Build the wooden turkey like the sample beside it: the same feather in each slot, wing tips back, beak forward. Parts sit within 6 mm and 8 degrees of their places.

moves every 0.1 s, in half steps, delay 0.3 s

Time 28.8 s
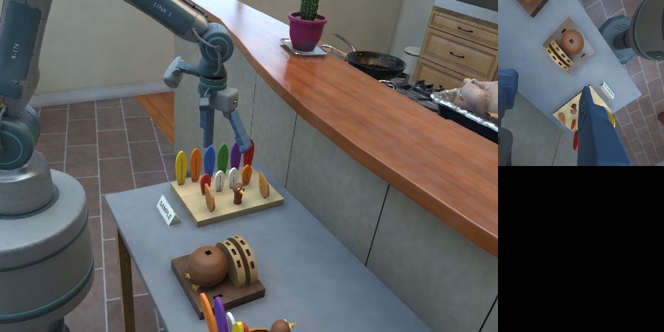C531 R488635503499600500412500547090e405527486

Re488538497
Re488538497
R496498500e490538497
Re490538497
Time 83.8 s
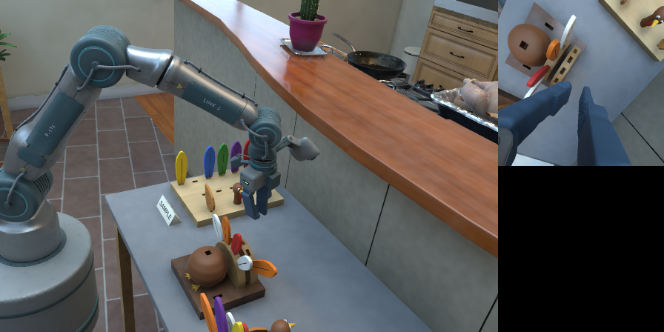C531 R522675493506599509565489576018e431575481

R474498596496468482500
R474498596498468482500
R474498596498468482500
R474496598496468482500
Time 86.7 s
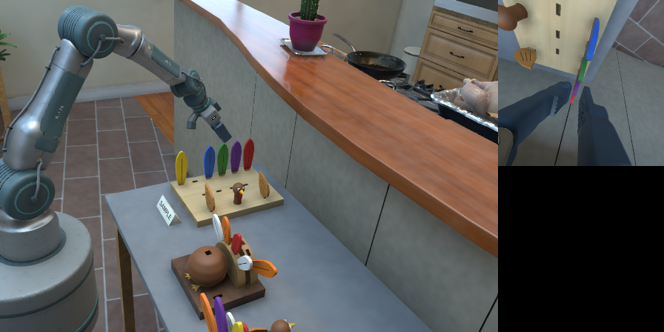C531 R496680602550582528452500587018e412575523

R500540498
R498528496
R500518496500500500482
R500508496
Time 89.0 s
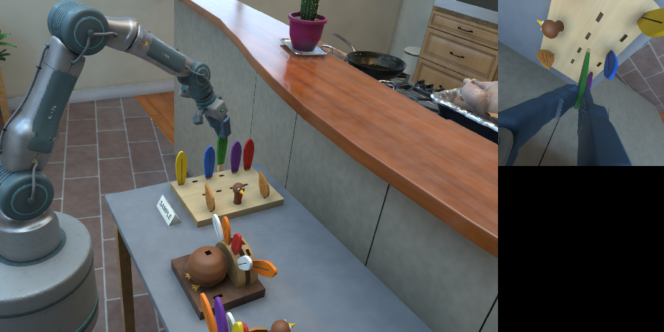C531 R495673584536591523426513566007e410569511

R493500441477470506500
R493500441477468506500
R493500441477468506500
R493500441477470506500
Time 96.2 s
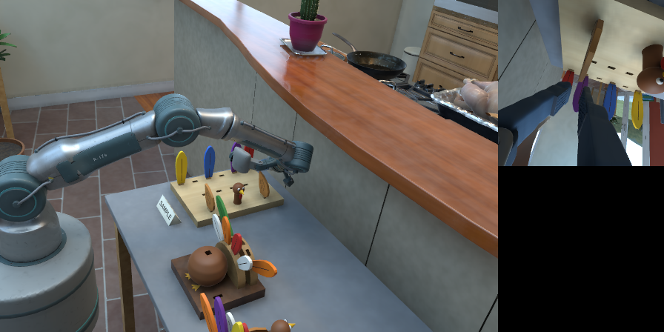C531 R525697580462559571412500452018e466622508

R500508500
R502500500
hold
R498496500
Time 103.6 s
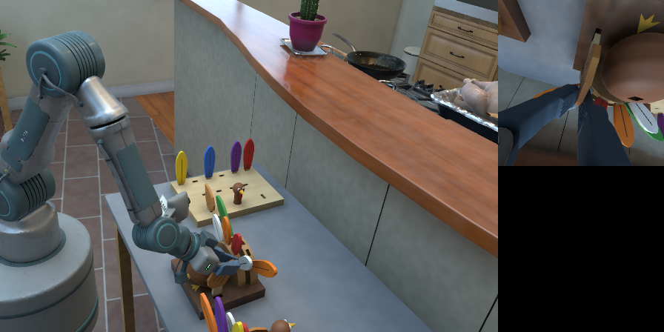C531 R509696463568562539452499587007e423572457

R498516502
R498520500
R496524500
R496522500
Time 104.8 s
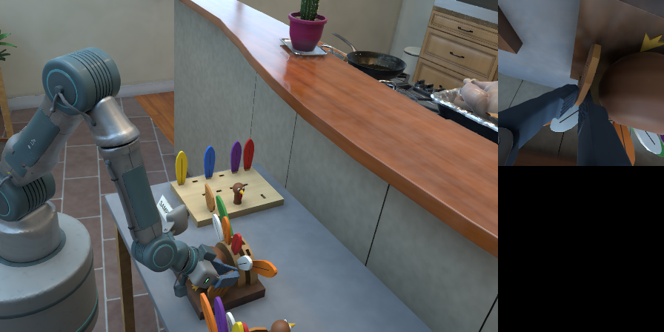C531 R509703462569561539452498588007e429577454

R498478498493498511500
R498488498495498508500
R498494500498500504500
hold
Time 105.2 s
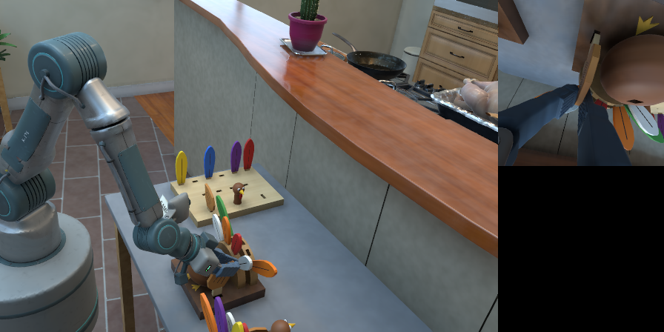C531 R508696462565567537451499587007e421571459

hold
hold
R500500500505502490500
R500504498509504483500
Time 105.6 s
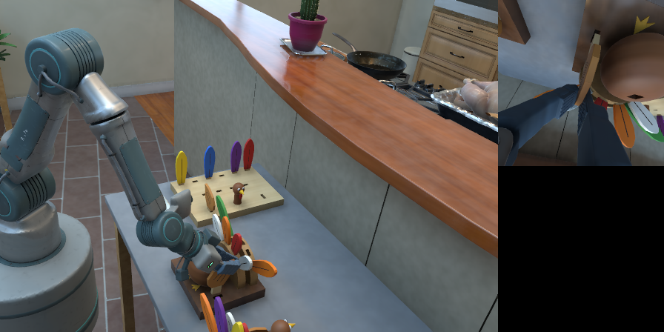C531 R508695462563568537451499587007e421571460

R500508496507504485500
R498508498
R498512500
R498516500
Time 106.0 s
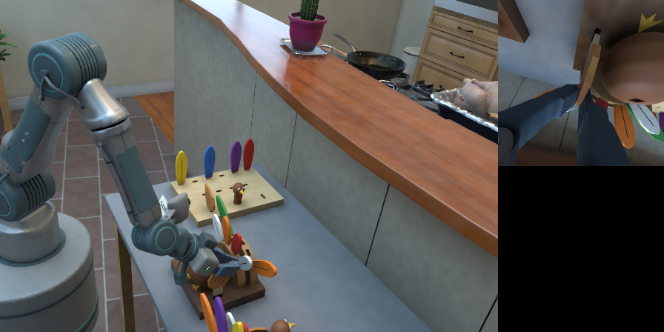C531 R509696462570561538453499588007e423573457

R498520500
R498522500
R498522500
R498518500
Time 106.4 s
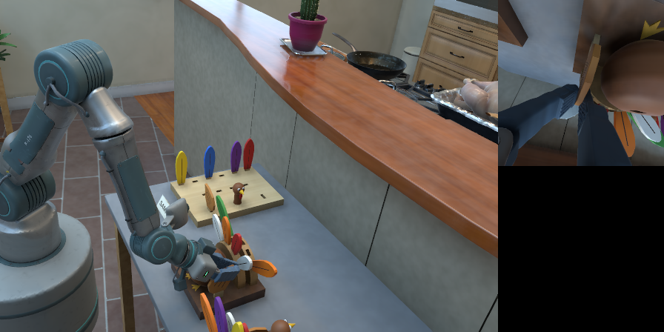C531 R509700462570560538453499588007e426575455

hold
hold
R498480500
R498460500
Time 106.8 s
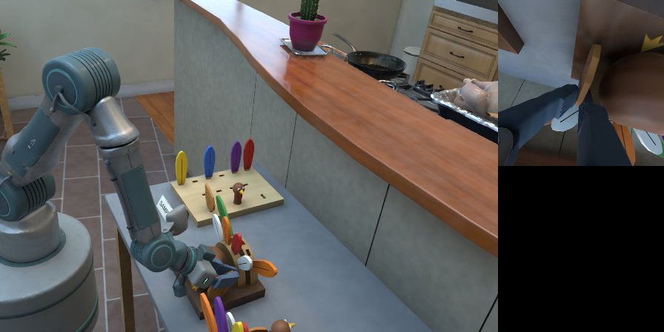C531 R509704462570560538453499588007e429577454

R496454500496498504500
R494462500493498509500
R496476500495498510500
R496488500495498508500
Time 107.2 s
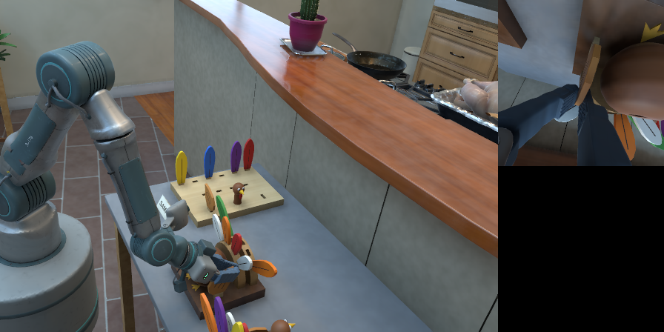C531 R509699462570561538453499588007e426575455

hold
hold
hold
R500502502504500496500
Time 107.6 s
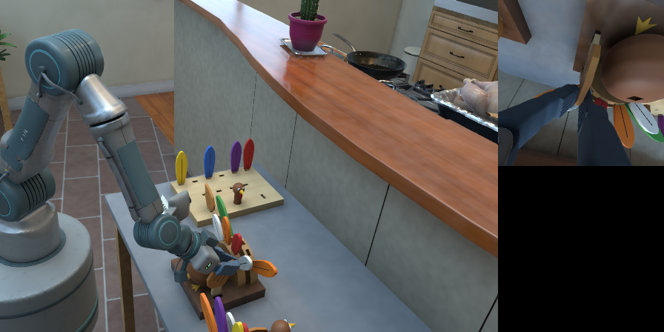C531 R508695462565567536451500587007e421571459

R502506502507502493500
R500508500
R498508500
R498510500
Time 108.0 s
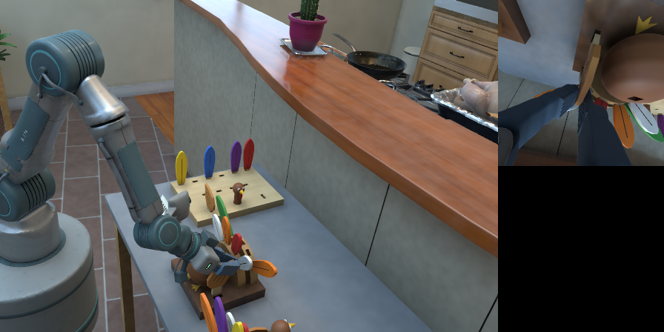C531 R509696462567564538452499588007e422572458

R498514500
R498520500
R496526500
R494534498
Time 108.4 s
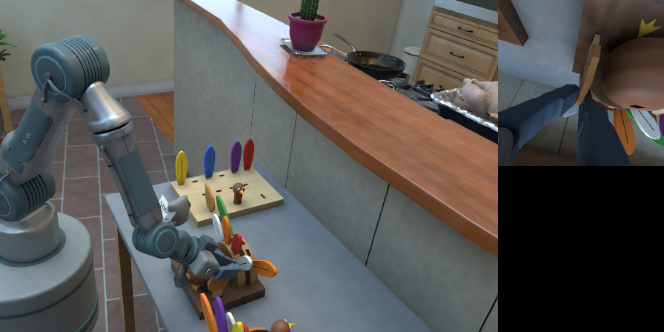C531 R509698462567564538452499588007e424573457

R490534495
R488526495
hold
hold
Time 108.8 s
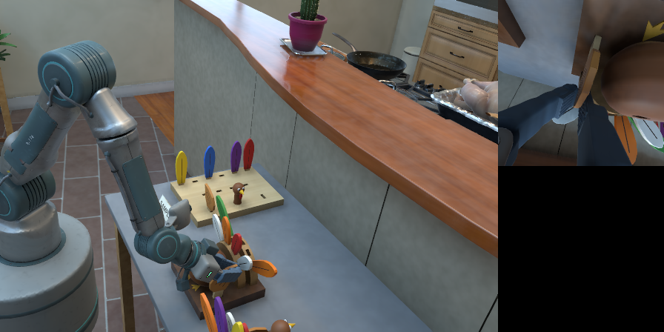C531 R510702463568563538452499588008e428576455

hold
R490490497502500496500
R492472497505500490500
R494462498507500483500
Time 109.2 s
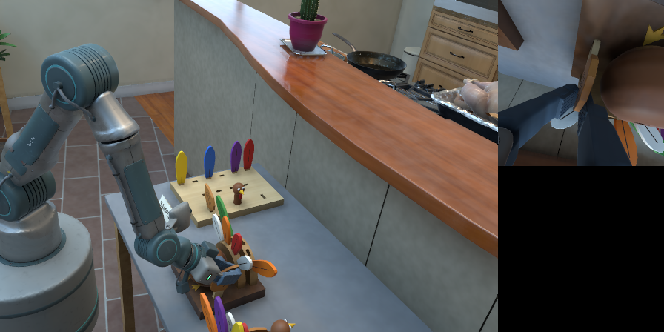C531 R510703463568562538452499588007e428576455

R492470499510500479500
R492484497508502481500
R494492496505502486500
R496494498503500492500
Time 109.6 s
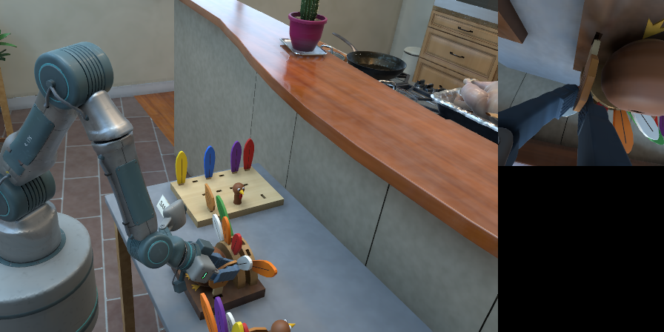C531 R508697462574553541452500588007e426576453

hold
hold
hold
hold
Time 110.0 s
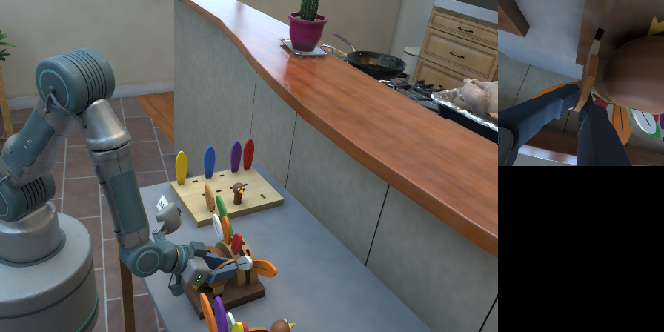C531 R508696462578547542452501588007e427577451

hold
R500500502
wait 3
R498506500502500502500
R498516500
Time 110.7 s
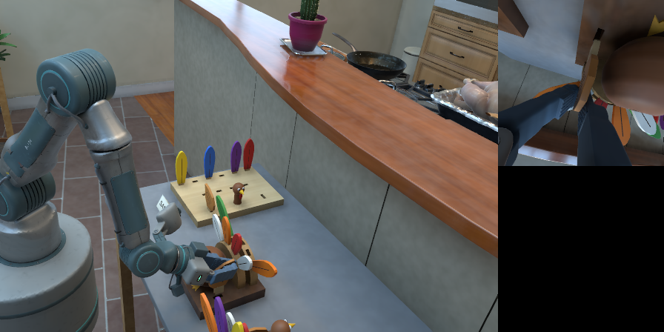C531 R508697462578547542452501588007e428577451

R498520500502498502500
R498518500
R498520500
R496522500
R496522500
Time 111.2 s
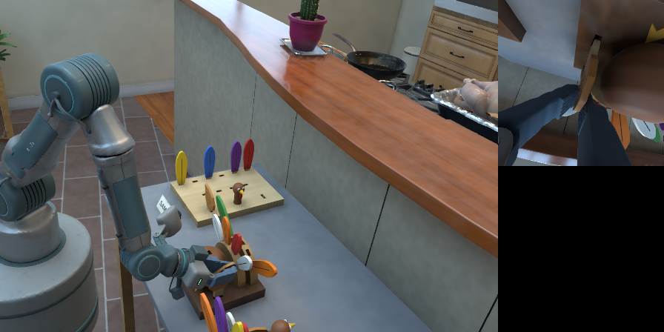C531 R508700462577548543452499588007e431580449

R498518500
R498510500
hold
hold
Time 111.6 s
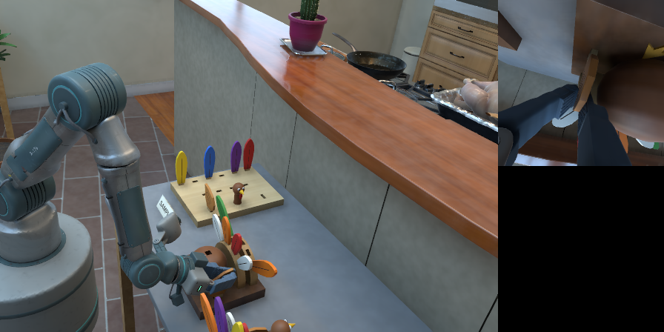C531 R508705462577548543452499588007e435584447

R498500500500502500511
hold
hold
hold
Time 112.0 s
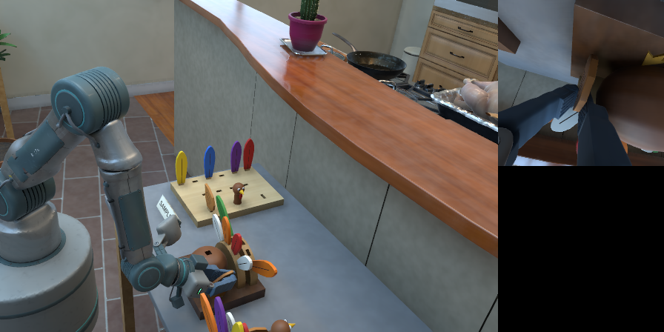C531 R508706462577547543452499588007e435584447

R498482502500498500536
R496458504
R496428506500496500500
R495404510498492500500
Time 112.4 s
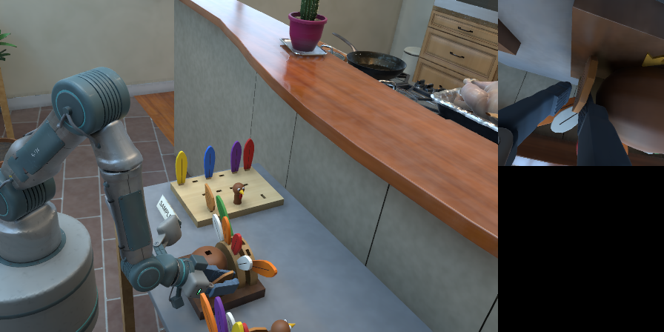C531 R508706462577548542452499588022e435584447

R495388512498486500500
R495386518496480502500
R496390522494476503500
R496390528494472501500
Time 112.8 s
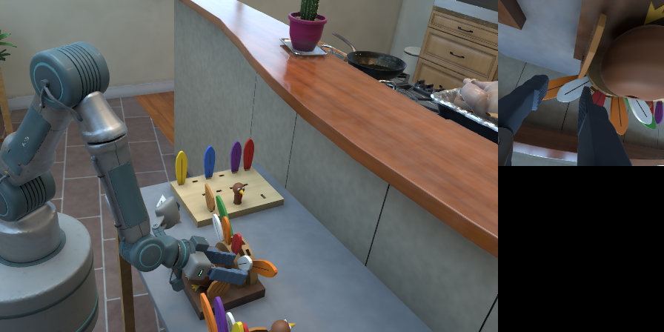C531 R507690464575548546448499586054e425575453

R495394538494470501500
R494400550494468501500
R494426572494466503500
R494468592494466503500
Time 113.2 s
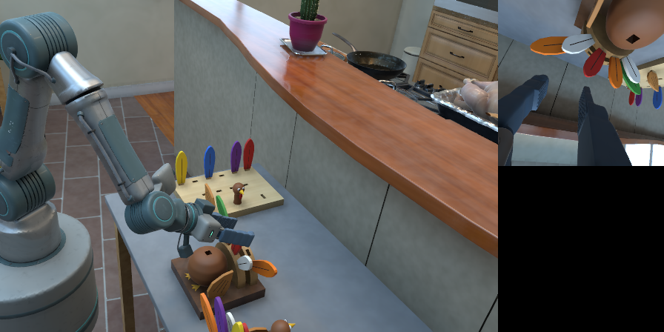C531 R507664470563552558431502573054e405564464

R495506606494466501500
R493530606494466501500
R493542604494464501500
R494548602494464501500
